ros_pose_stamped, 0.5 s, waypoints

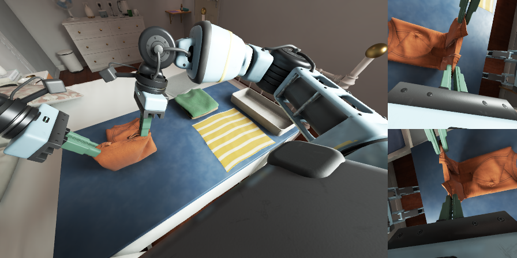R 480 -44 954, -8 43 -90, 99 -3 -11, 4. L 484 82 954, -11 -42 -90, -99 2 11, 8. Base. Head -31 49. Camera 205 -41 1230, 56 -34 -75, -52 -85 0
right_pose: {position: {x: 0.4802, y: -0.0436, z: 0.9543}, orientation: {x: -0.708, y: -0.669, z: -0.120, w: 0.190}}
right_gripper: {position: 0.0039}
left_pose: {position: {x: 0.4842, y: 0.0817, z: 0.9541}, orientation: {x: 0.690, y: -0.688, z: 0.112, w: 0.194}}
left_gripper: {position: 0.0075}
base: {forward: 0.0000, left: 0.0000, turn_left: 0.000}
head: {pan: -0.549, tilt: 0.850}

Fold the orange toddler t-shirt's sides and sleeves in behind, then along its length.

right_pose: {position: {x: 0.4798, y: -0.0438, z: 0.9538}, orientation: {x: -0.708, y: -0.669, z: -0.120, w: 0.190}}
right_gripper: {position: 0.0000}
left_pose: {position: {x: 0.4840, y: 0.0818, z: 0.9541}, orientation: {x: 0.690, y: -0.688, z: 0.112, w: 0.194}}
base: {forward: 0.0201, left: -0.0005, turn_left: 0.000}
head: {pan: -0.547, tilt: 0.849}
